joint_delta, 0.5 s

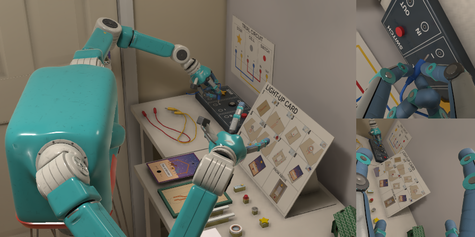R joints 37 46 8 118 106 -66 78, 438 -194 432, 32 94 -11, 94 -33 -12, 126, tips 0 -73 123, 72 0 123, 0 72 123, -72 0 123. L joints 5 94 -28 84 114 -26 7, 464 645 113, 67 -5 -74, -67 -47 -57, 0, tips 0 18 123, 13 0 125, 0 17 79, -7 0 125. Torso joints 456. Base. Camera 290 -1390 1159, 1 87 -50, 100 -2 -2

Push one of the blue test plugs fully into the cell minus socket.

L428415592477497552225500t500500500i492500497m500500500r509500495
